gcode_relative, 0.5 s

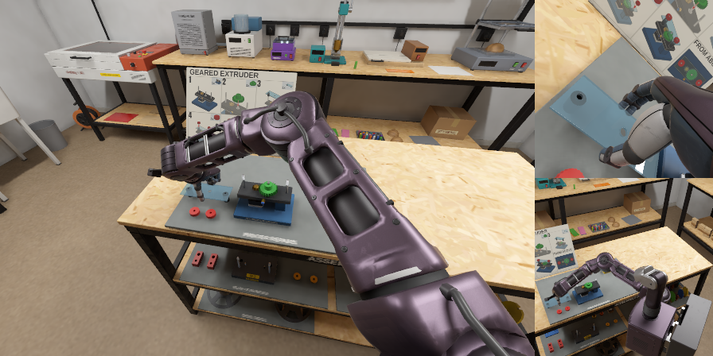R 612 -50 44, 0 0 -100, 83 -56 0, 53, tips 13 6 105, 20 71 105, 6 71 106, -8 34 52, -18 33 46. Base. Head -24 42. Camera 128 -35 491, 68 -30 -67, -40 -92 0

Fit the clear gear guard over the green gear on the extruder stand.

G91 G1 X-0.4 Y-0.2 Z45.5 A0.0 B0.0 C0.0 S38.0
M100 (ring) 0.1 0.9 -0.9
M100 (little) -0.2 1.0 -1.1
